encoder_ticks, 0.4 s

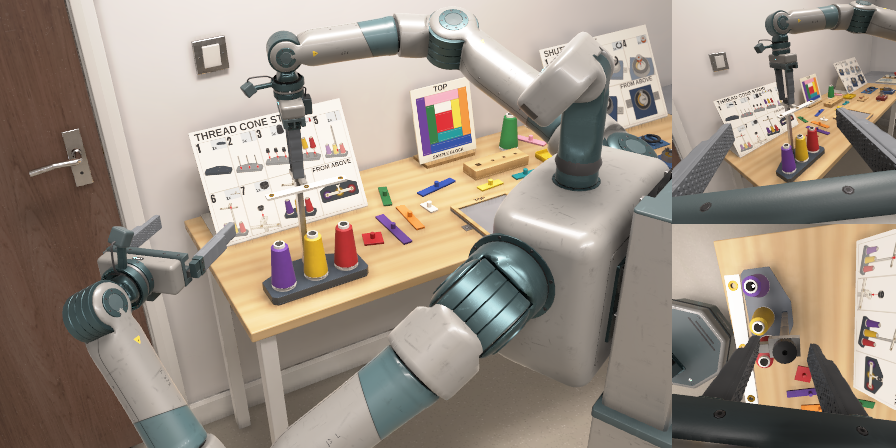R joints 114 13 -110 66 -64 88 -2, 716 -74 285, 0 0 -100, 77 -64 0, 60. L joints 33 46 18 106 -63 83 -30, 557 340 395, 36 -93 -9, -93 -37 3, 128. Torso joints 630. Base. Camera -315 947 1019, 57 -63 -52, -76 -64 -6
3342,2197,802,2796,1322,3044,2028,60,2418,2566,2249,3257,1335,2995,1710,128,630,0,0,2048

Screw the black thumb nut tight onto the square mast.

3303,2207,881,2793,1260,3090,1310,60,2418,2566,2249,3257,1335,2995,1709,128,630,0,0,2048
